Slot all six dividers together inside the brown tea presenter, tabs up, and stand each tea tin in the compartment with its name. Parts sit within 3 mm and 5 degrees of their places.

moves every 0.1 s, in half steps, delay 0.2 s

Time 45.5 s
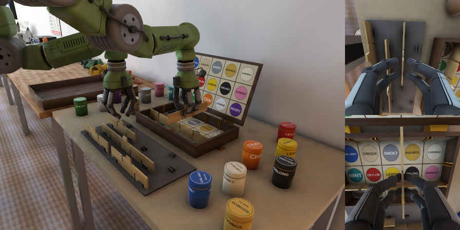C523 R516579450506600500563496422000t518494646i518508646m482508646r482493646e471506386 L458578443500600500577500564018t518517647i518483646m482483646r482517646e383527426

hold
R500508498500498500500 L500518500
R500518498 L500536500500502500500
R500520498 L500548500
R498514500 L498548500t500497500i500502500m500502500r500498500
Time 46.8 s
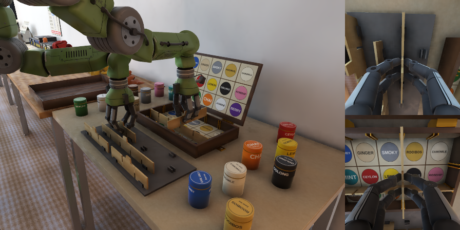C523 R516585450506600500564496423000t518494646i518508646m482508646r482493646e471507387 L458593443500600500578500563003t518508647i518490647m482490647r482511646e383527426

Li500500499m500499499r500498500
Lt500491497i500511495m500510495r500492496
Lt500486494i500520491m500520491r500484491
Lt500482491i500526486m500527486r500477487
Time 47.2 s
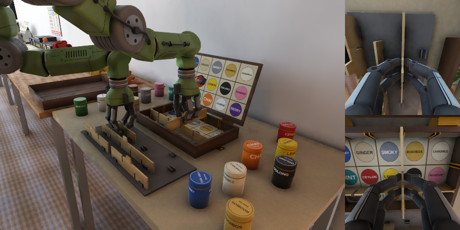C523 R516586450504600499564496423000t518494646i518508646m482508646r482493646e472507388 L458593443500600500578500563003t518509647i518490647m482490647r482508647e383527426

R500500500 L500498498i500525487m500525487
R500506500 L500488498i500524487
R500514498498500502500 L500478500
R498522498 L498474500
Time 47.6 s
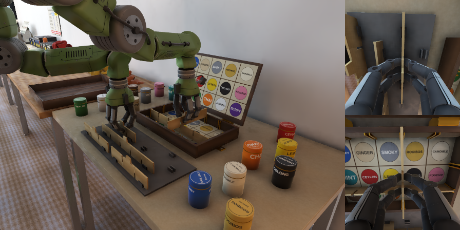C523 R516586450504600499564496423000t518494646i518508646m482508646r482493646e472506388 L458593443500600500578500563000t518507646i518493646m482493646r482507646e383527426

R500524498 L500474500
R498522498 L500472498
R498516498 L500468498
R498508500 L500464498500502500500
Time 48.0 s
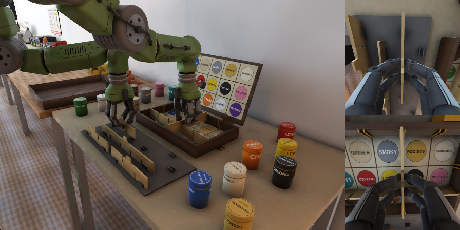C523 R517590450503600498564496423000t518494646i518508646m482508646r482493646e473506390 L458588443500600500578500563000t518507646i518493646m482493646r482507646e383527426

R498504498t500512494i500482491m500482492r500518491 L500464500
Rt500504498i500494497m500494497r500506497 L502466500500504500500
R498498498t500499500i500501500m500501500r500499500 L504470502500506500500
Rt500499500i500501500m500501500r500499500 L510478503502510500500
